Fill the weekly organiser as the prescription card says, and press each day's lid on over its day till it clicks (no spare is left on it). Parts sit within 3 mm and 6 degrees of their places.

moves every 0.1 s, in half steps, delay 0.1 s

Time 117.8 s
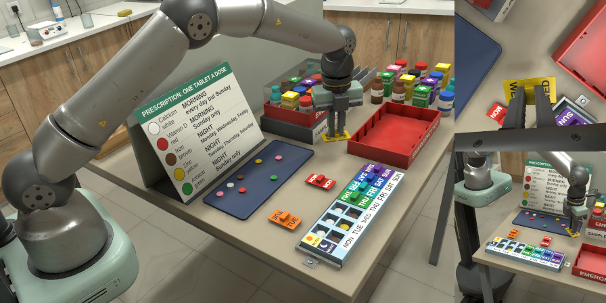C532 R551633456500600500600500501011e478541414

R488496406500534500500
R486500405500534502500
R486502407500536502500
R488506408498536500500
R488508408498536500500
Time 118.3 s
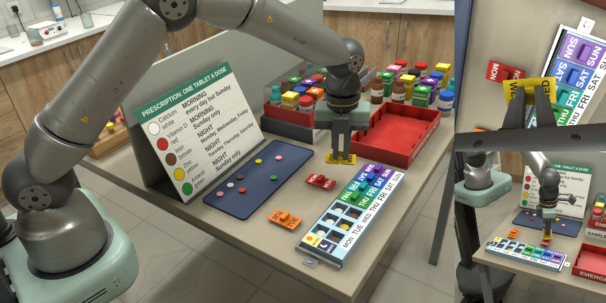C532 R548633430500600500595500468011e474530402

R488514408500536500500
R490520412500534500500
R491524432500526500500
R493528459500520500500
R498532482
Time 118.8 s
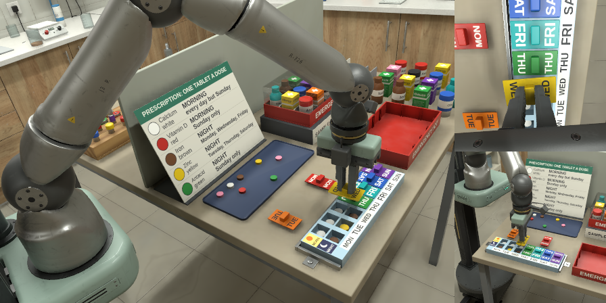C532 R545637406500600500580500440011e472527394

R501530496
R500518500500500500500
hold
hold
hold
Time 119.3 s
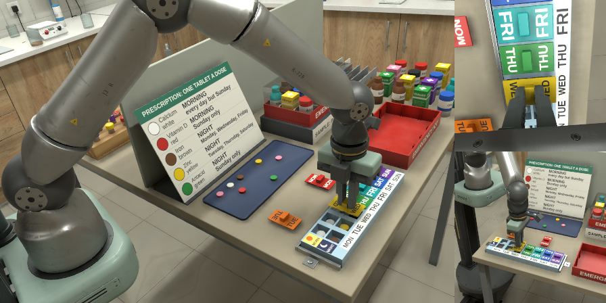C532 R545643404500600500577500436011e474529394

R500504502
R500510502
R500514500
R500514500
R500516500
R500520500
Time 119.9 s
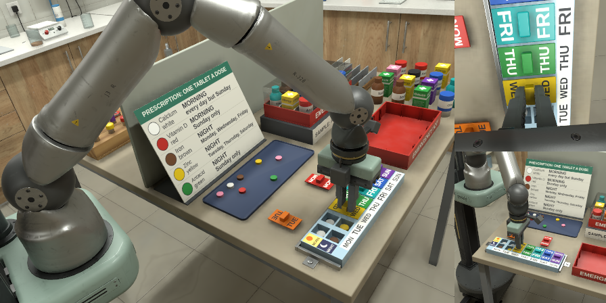C532 R545646404500600500577500436011e475530394

R500530500
R498540500
hold
R498538500
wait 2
R498520500
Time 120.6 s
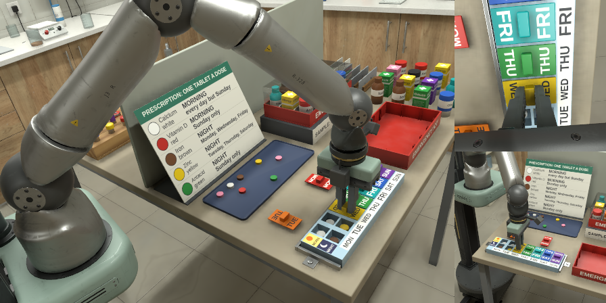C532 R545646404501600500577499436011e476530394

R498504500500502502517
R498502500
R500502500
hold
R500498500
R500484500
